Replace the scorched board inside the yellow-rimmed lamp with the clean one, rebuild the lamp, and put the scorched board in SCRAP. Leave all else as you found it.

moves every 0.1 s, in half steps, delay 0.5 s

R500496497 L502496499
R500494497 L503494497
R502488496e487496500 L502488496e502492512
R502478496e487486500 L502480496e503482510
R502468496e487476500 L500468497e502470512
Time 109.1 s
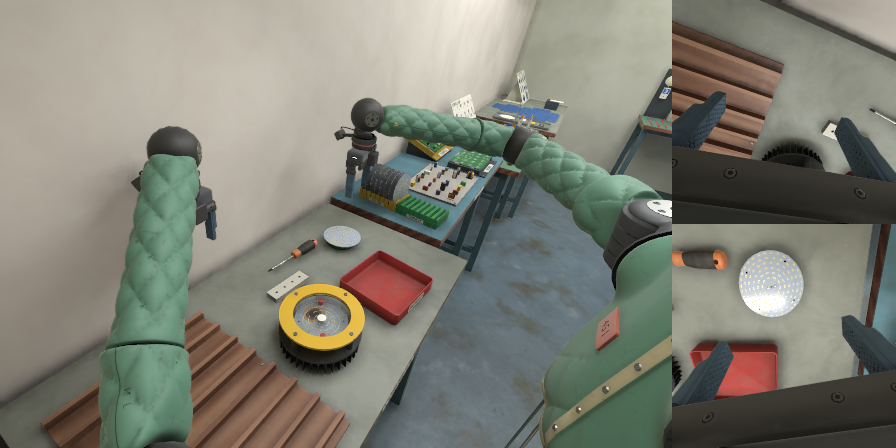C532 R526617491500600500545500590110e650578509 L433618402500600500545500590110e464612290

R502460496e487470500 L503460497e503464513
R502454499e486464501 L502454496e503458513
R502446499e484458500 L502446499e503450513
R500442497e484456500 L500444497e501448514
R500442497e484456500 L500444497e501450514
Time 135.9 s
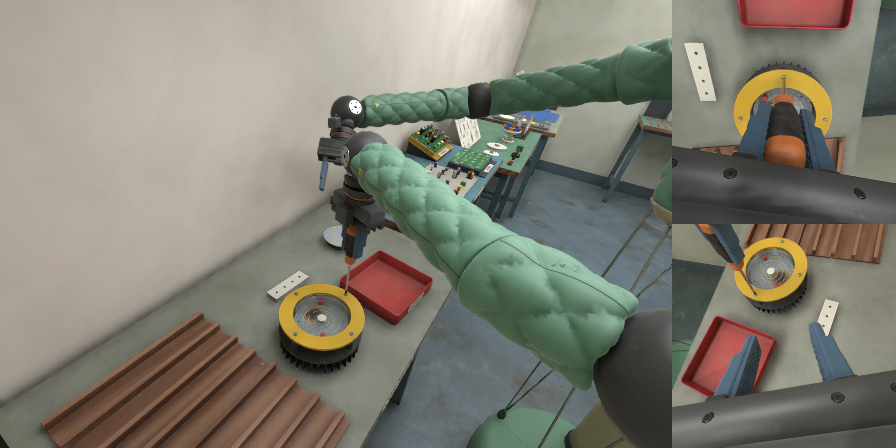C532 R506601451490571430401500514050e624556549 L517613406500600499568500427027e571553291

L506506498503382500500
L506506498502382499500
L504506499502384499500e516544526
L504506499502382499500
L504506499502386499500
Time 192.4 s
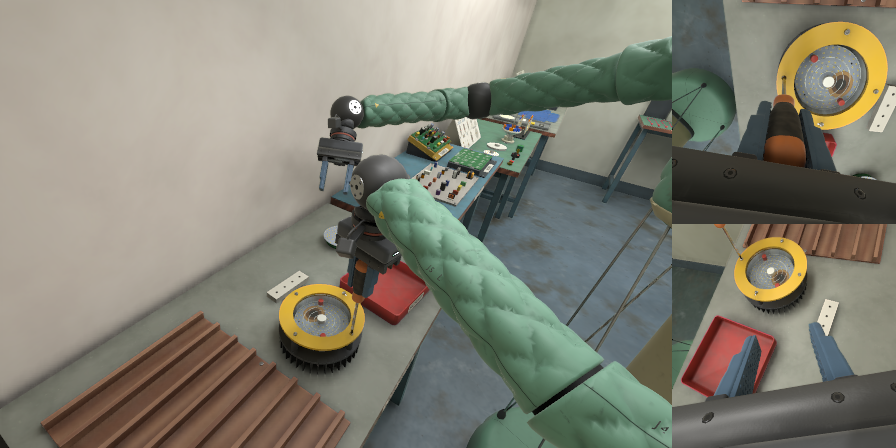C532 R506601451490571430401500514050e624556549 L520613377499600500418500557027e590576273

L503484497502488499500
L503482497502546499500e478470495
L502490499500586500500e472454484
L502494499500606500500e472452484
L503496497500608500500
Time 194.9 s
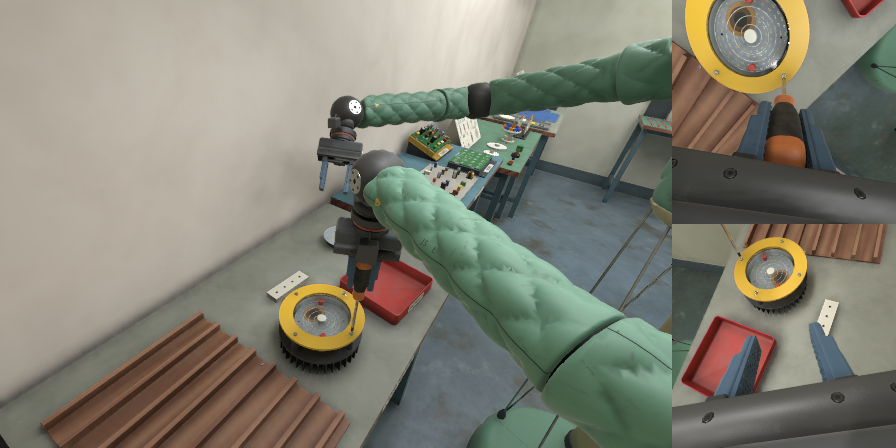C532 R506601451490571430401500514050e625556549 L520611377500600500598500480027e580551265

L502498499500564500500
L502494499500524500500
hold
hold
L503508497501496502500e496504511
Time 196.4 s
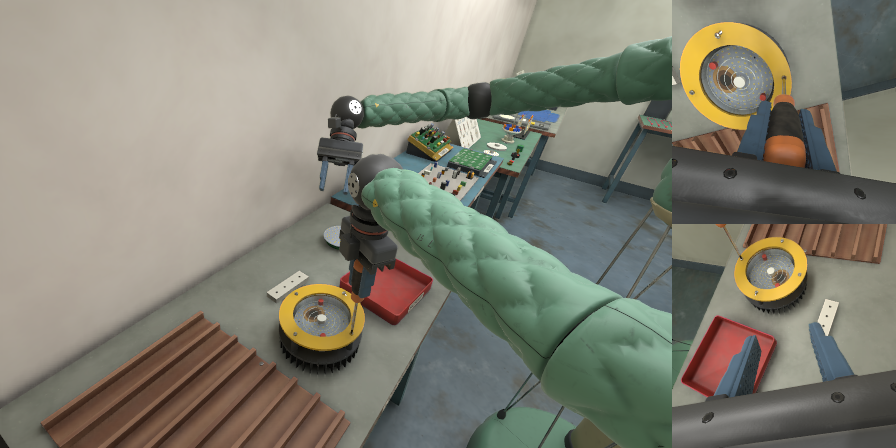C532 R506601451490571430401500514050e625556549 L520613377500600499561499421027e579546265

L505502496501392502500
L503500497502394499500
L503500497502392499500e508536517
L503500497502394499500
L503502497500390500500
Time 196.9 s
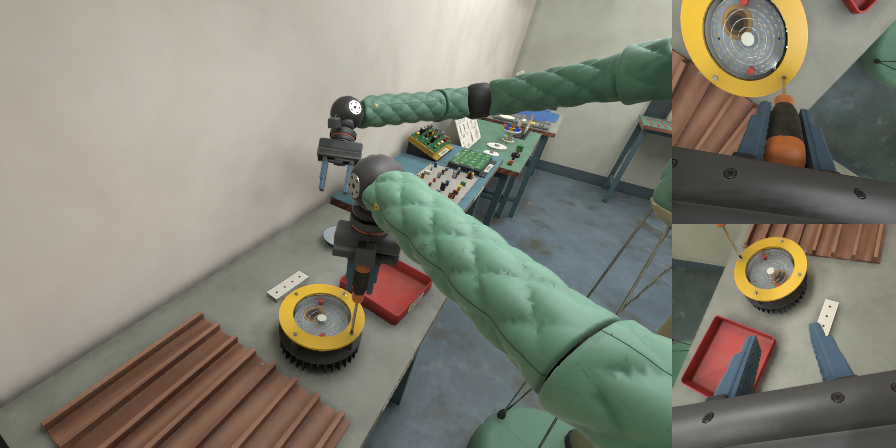C532 R506601451490571430401500514050e624556549 L520613377500600500600500494027e580552266

L503500497500392500500e508536519
L503500497500392500500
L503500497501394502500
L503500497500394500500
L503500497502394499500e510538522
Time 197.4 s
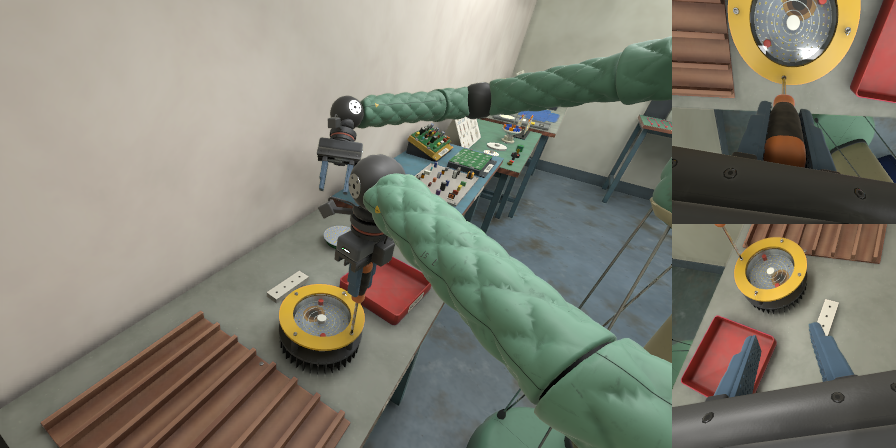C532 R506601451490571430401500514050e625556549 L520613377500600500555500584027e584561267

L503500497502394499500
L503500497500394500500
L503500497500392500500
L503500497500392500500e515542531
L503500497502394499500
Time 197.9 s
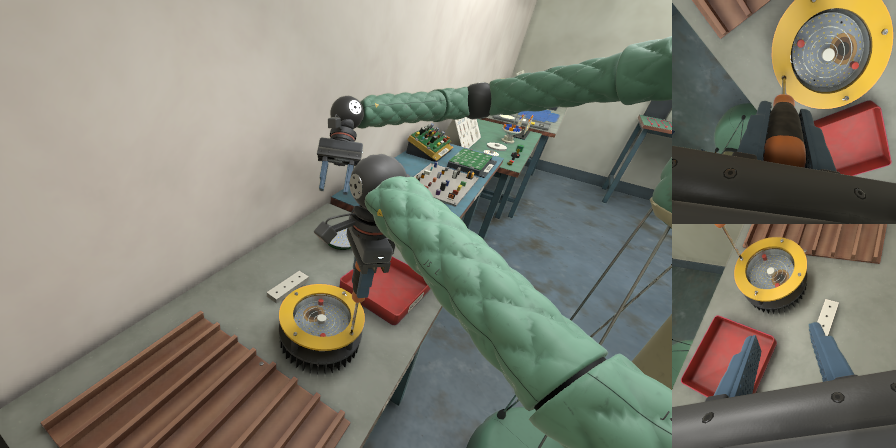C532 R506601451490571430401500514050e624557549 L520613377500600500462500593027e587571270

L503500497500394500500
L503500497500402500500e513540536
L503492497502440499500
L503484497502490499500
L503482497500546500500
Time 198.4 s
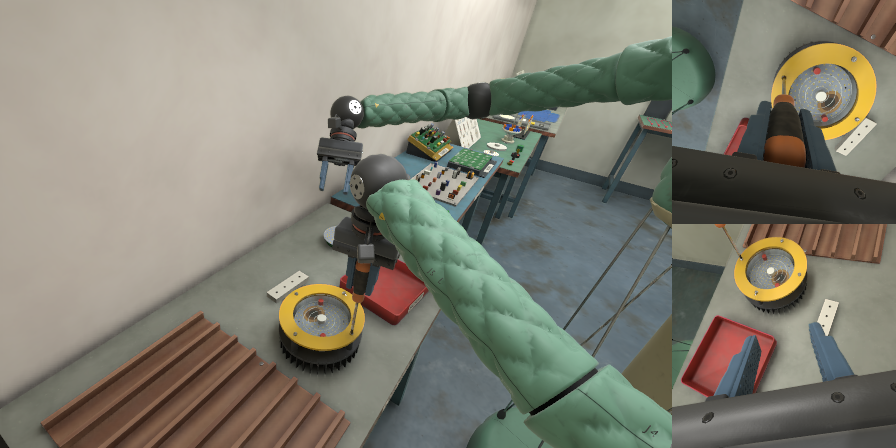C532 R506601451490571430401500514050e624556549 L520613377500600500402500522027e592581275

L502488499500586500500
L502494499500604500500e470452486
L503496497500610500500
L502496496500610500500
L502496499502608499500e477458493
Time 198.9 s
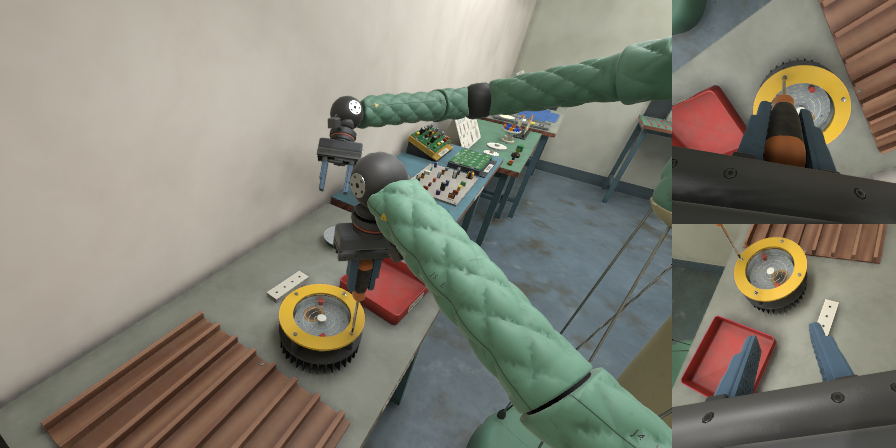C532 R506601451490571430401500514050e624556549 L520611377500600500400500491027e594585277

L502496499500608500500
L503496497500608500500
L503496497500610500500e479462496
L502496496502608499500
L502496496500608500500
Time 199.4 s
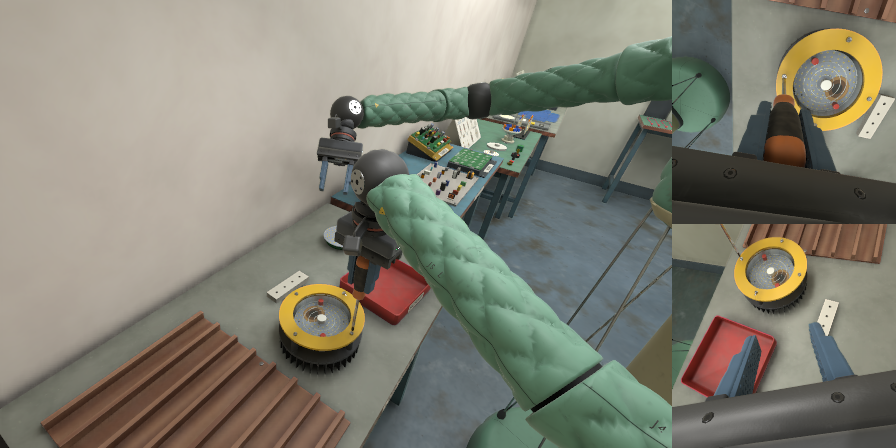C532 R506601451490571430401500514050e624557549 L520611377500600500436500577027e588573271

L502496499500610500500
L503496500500610500500e481466505
L502496499500610500500
L502496496500608500500
L502496496500608500500
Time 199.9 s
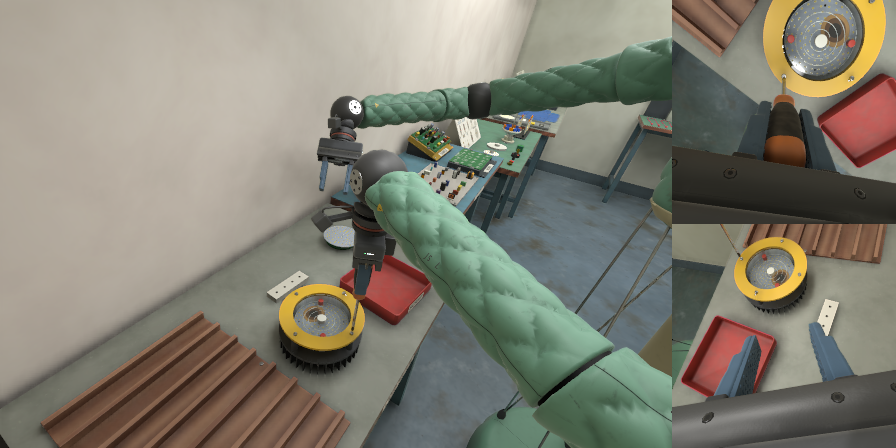C532 R506601451490571430401500514050e625557549 L520611377500600500528500596027e585563267

L500496497500608500500e483472508
L502496499500608500500
L502496499500608500500
L502496499500610500500e485472510
L502496499500610500500
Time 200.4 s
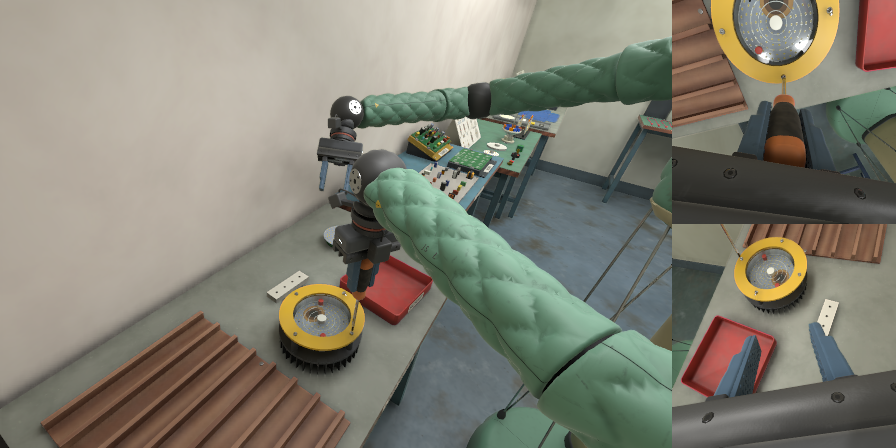C532 R506601451490571430401500514050e625556549 L520611377500600500596500529027e582555266

L503496497500610500500
L503498497502608499500
L502494499502602499500
L502496499500564500500e489486512
L502496499501526502500
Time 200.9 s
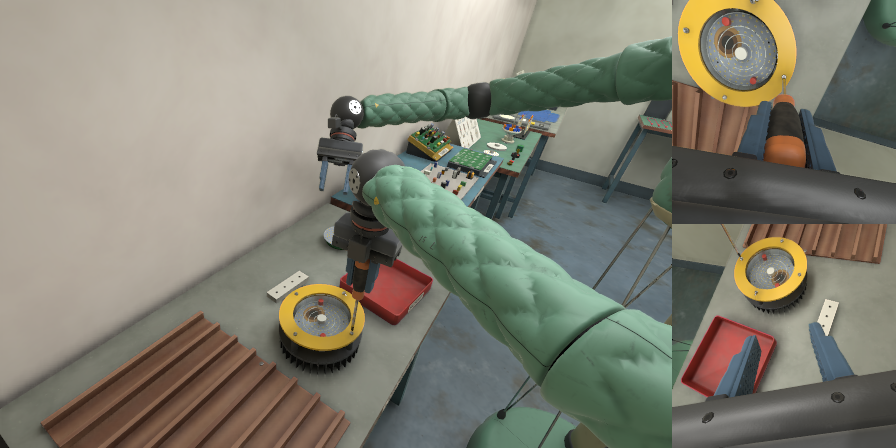C532 R506601451490571430401500514050e625556549 L520611377500600500577500436027e579547265

hold
L503498497500500500500
L503498497
L503506497500496500500
L505514496500490500500
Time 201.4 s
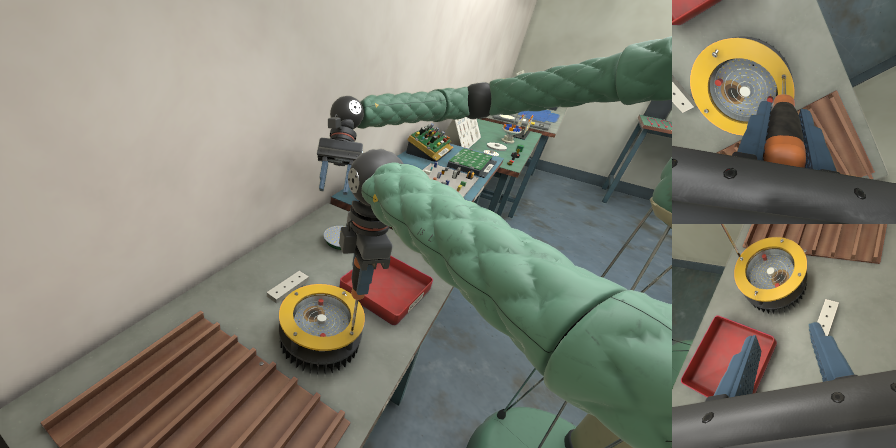C532 R506601451490571430401500514050e625557549 L520610377500600500519500402027e577542264

L505512496500480500500
L503504497500464500500
L503502497500436500500
L503500497500408500500
L503500497500394500500e503528516
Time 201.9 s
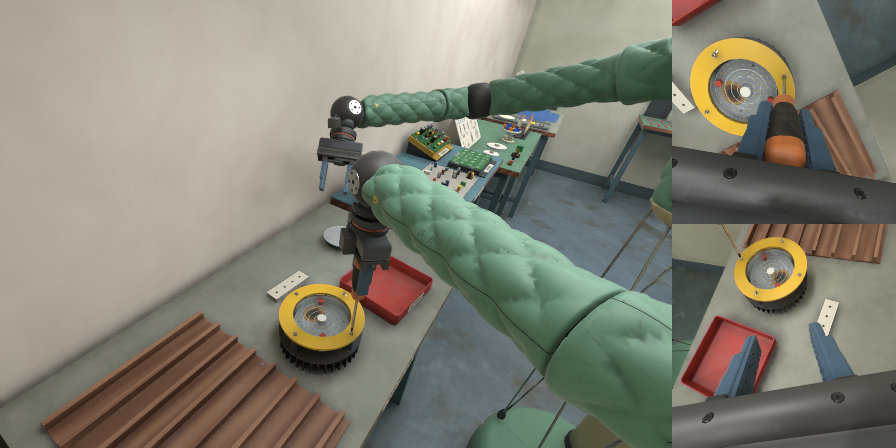C532 R506601451490571430401500514050e625557549 L520612377500600500522500402027e578543265

L503500497502392499500
L503500497502392499500
L503500497500396500500
L503500497499394498500e502530519
L503500497502394499500
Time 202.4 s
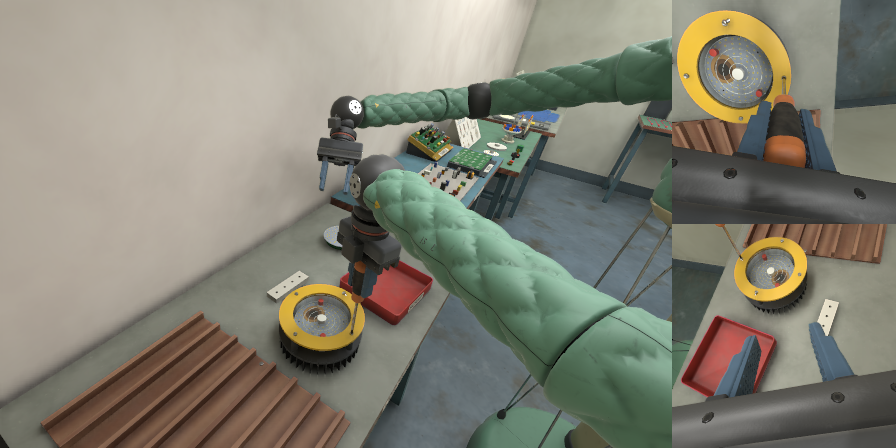C532 R506601451490571430401500514050e625557549 L520613377500600500574500433027e579548265

L503500497502394499500
L503500497500394500500
L503500497502394499500e505532519
L503500497502392499500
L503500497502394499500
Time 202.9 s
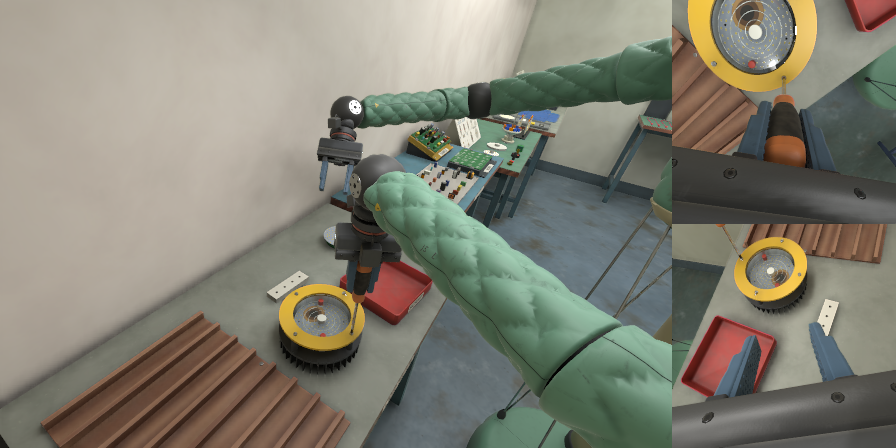C532 R506601451490571430401500514050e625556549 L520613377500600500597500523027e582555266

L503500497500394500500
L503500497500394500500e509538524
L503500497502394499500
L503500497502394499500
L503500497502396499500e509538526
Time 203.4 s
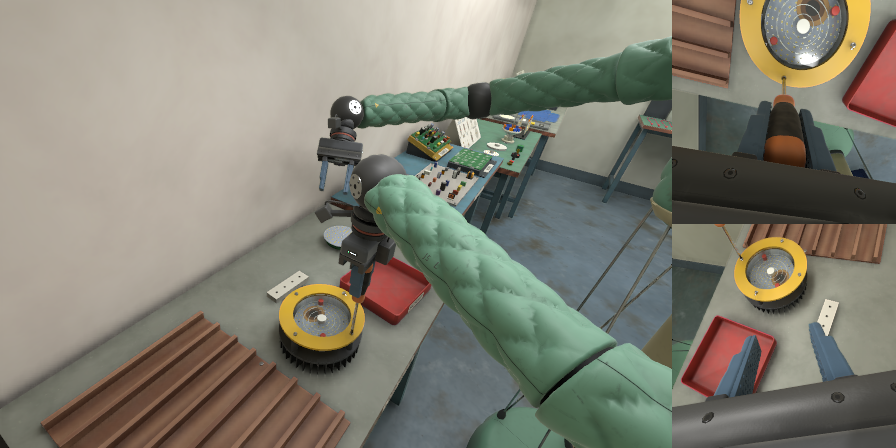C532 R506601451490571430401500514050e625556549 L520613377500600500537500593027e585563267

L502500499502394499500
L502500499502394499500
L503500500500394500500e512542534
L503500497502394499500
L503500497502394499500
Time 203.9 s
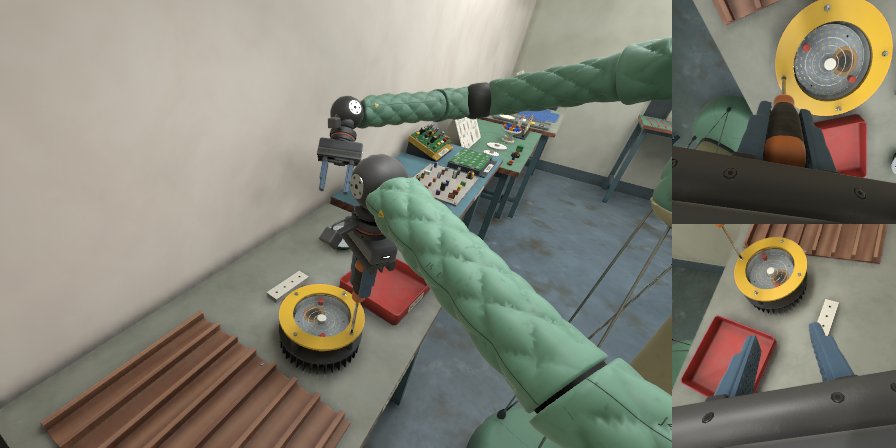C532 R506601451490571430401500514050e624557549 L520613377499600500445500584027e589573271

L503502497502400499500e517542537
L503502497502436499500
L503502497502474499500
hold
hold
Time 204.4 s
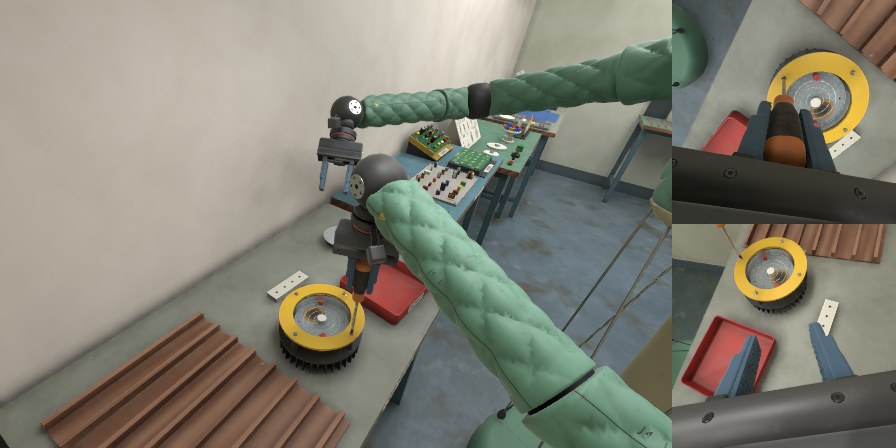C532 R506601451490571430401500514050e624557549 L520612377499600500400499503027e593584277

L502492499499504498500
L503484500499516498500
L504482499500550500500
L503488497500586500500e475458485
L502494496500606500500e472452481
